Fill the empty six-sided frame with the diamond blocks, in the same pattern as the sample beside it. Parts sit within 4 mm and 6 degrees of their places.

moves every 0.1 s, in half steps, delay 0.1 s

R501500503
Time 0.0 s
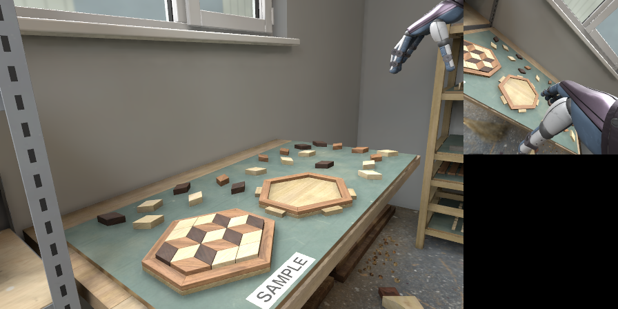C515 R591506407500600500436500577081t513490603i518589604m503590605r489590602l476588586e653436432

Rm500499500
Ri498500500m500484499r500491501l500498501
R498502504i496500500m500463488r500464495l502480506
Ri496500500m501453468r502446473l505455497
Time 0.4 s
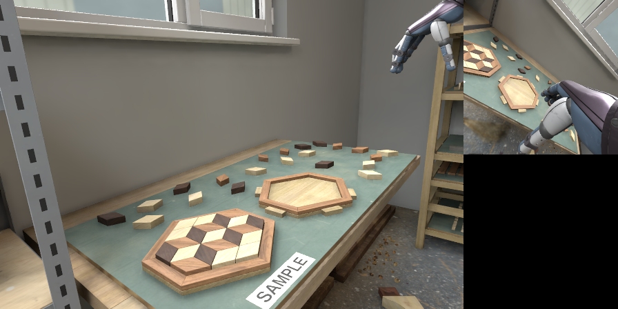C515 R591506407500600500436500577081t513490603i517589604m503580605r489584603l476586587e653436432

R500502504i497500500m502465463r502457456l506449473
Rl503468461
Rl502490471
Rm500499494l501499488
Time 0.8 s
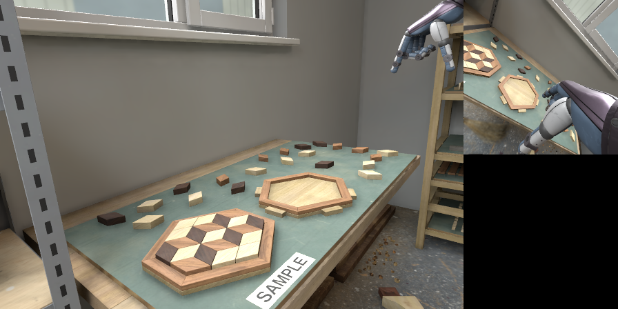C515 R591506407500600500436500577061t513490603i513589604m505537568r491533561l482532559e653436432

Rt500501500i500499500r500500496l501500495
R504500511500502500500t500508501i500491500m500500497e498502508
R509500522500504500500t500512496i500486493e497506525
R515500543500506500500t500514490i500485487l500500499e507506541
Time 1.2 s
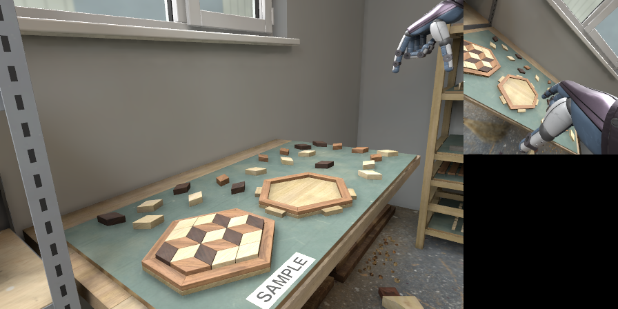C515 R591506408500600500436500577053t513494604i513582604m505537563r491533556l482533551e653437433

R524500562500510500500t500513487i500489488e522500546
R535498585500512500500t500510490i500497494e546492548
R544498607500512500500t500504495i500496498e562490556
R549500621500512500500t500503498e571496565
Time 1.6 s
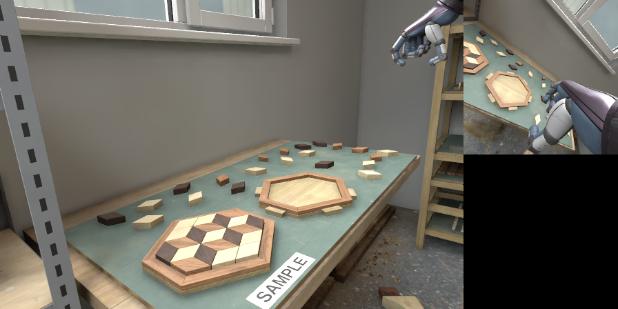C515 R596505421500600500442500581030t513510592i513569592m505537563r491533556l482533550e657437442

R550502623500512500500t500506499i501493498m500500499r500501499l500500499e571504569
R548504622500512500500t500501500i500499500l500500499e571512569
R548506622501512498500l501500500e572518567
R550510623501512498500t500498500l500500501e572526563
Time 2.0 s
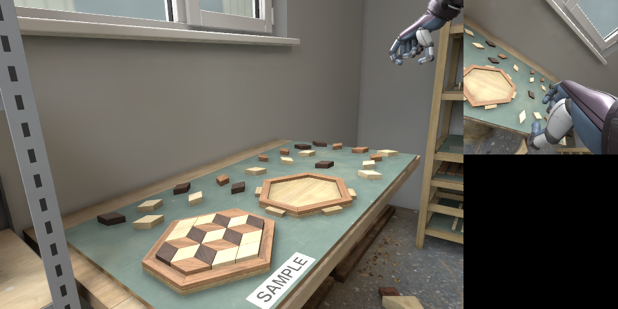C515 R606506446499600500449500586024t513514591i513564591m505537562r491534555l482533550e672438457

R549512621501512498500m500500501e573530557
R549514621500512500500e572536554
R549516621502514501500e570540549
R549520621503514499500e567542545
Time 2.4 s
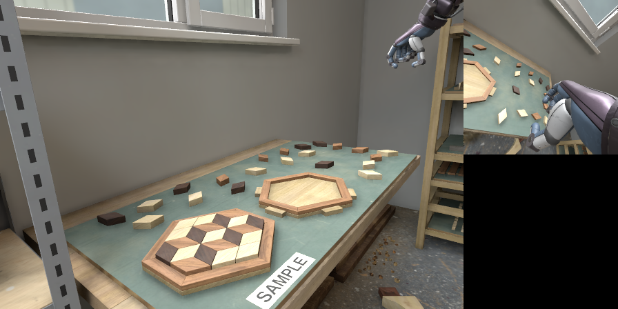C515 R617508470500600499456501590026t513512590i513566591m505536563r491534555l482533550e687444470

R547522620501512498500e562544538
R547528620500512500500e559546535
R547534620502512501500e554552535
R546540617503512499500e548558534
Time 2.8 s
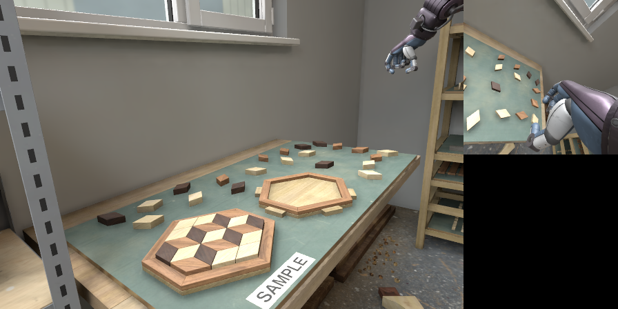C515 R627513493500600499464501593026t513512590i513566591m505537563r491534555l482533551e701454479

R547546615503512499500e541558530
R544554612500512500500
R541562606502512501500e529564527
R537574599502512501500e519572529
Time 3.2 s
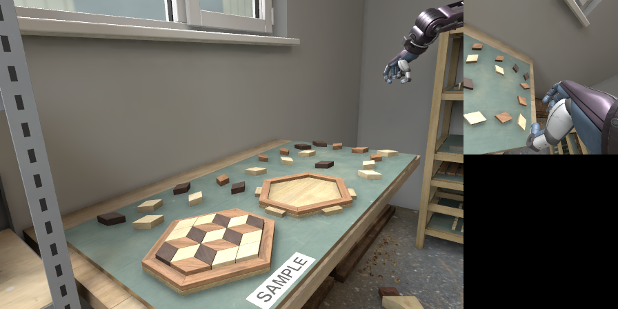C515 R636522516500600499472501596026t513512590i513566591m505537563r491534555l482533551e709466485

R535586594502514501500e515578529
R530596581500514500500e509578527
R523602564502512501500e502576523
R516598545502510501500e496564518
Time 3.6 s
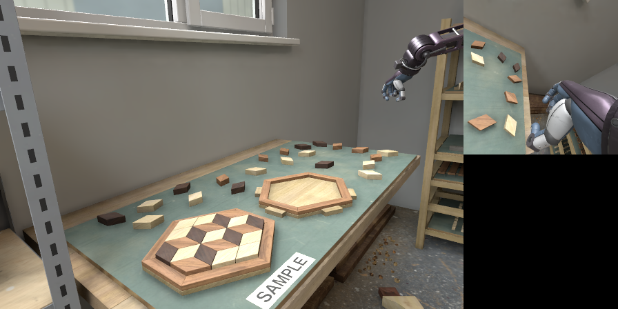C515 R643540533500600499480501598026t513512590i513566591m505537563r491534555l482533551e712481491

R509584528502510501500e494550513
R503560517502508501500e491536509
R500538509e497528505
R498520504500502500500
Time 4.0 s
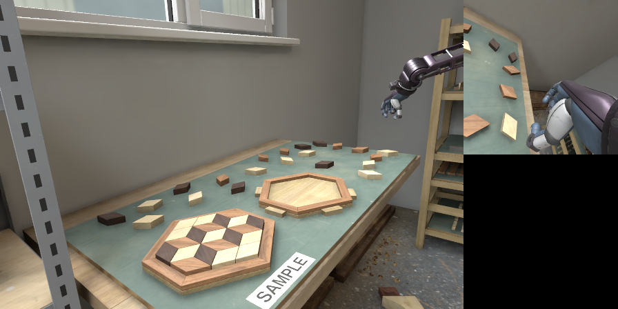C515 R645555538500600500486500599026t513512590i513566591m505537563r491534555l482533551e711492494

hold
hold
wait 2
R498502504
R499504506
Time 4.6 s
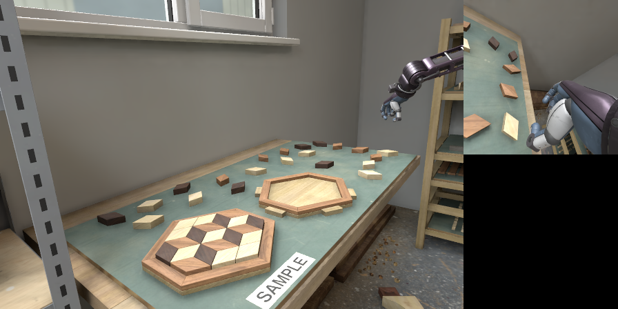C515 R645557538500600500487500599026t513512590i513566591m505537563r491534555l482533551e710493495

hold
hold
hold
R499504502
R499514502e503512499
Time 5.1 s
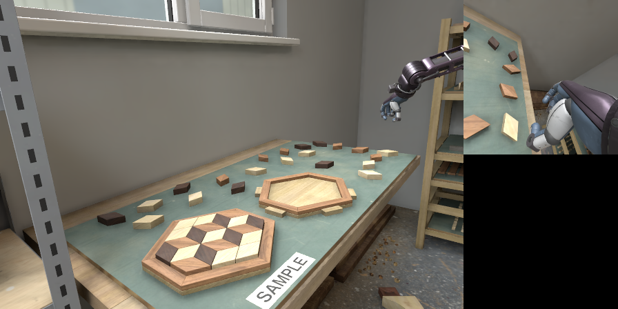C515 R645557538500600500487500599026t513512590i513566591m505537563r491534555l482533551e710494495

R499530502e503530499
R501544503e503542499
R500544504e503542499
R498536504e503534499
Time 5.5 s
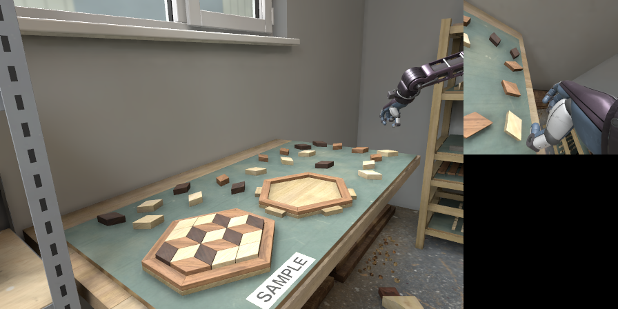C515 R645563538501600500487500599026t513512590i513566591m505537563r491534555l482533551e710498495

R499518502
hold
hold
hold
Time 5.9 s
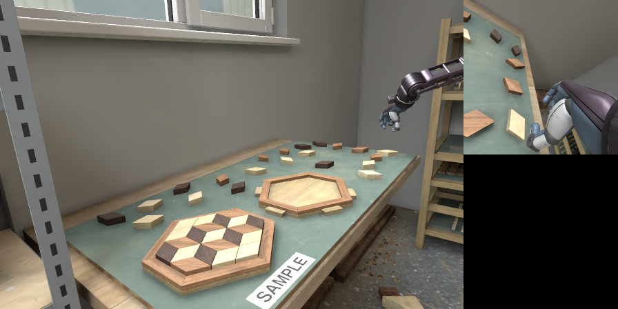C515 R645566538500600500487500599026t513512590i513566591m505537563r491534555l482533551e710503495

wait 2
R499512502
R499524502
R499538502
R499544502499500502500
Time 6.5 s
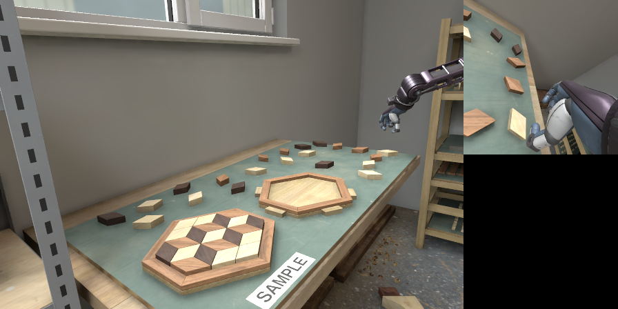C515 R645568538501600500487500599026t513512590i513566591m505537563r491534555l482533551e710504495

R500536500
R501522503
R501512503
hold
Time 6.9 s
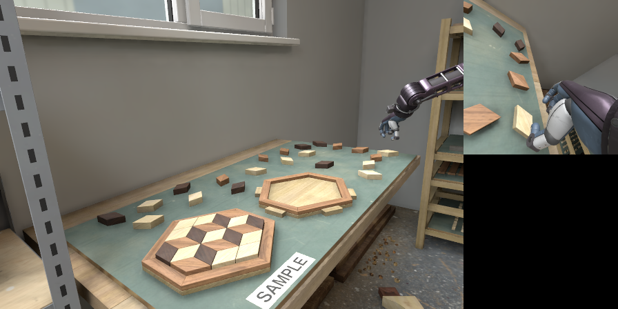C515 R645574538500600500487500599026t513512590i513566591m505537563r491534555l482533551e709506495

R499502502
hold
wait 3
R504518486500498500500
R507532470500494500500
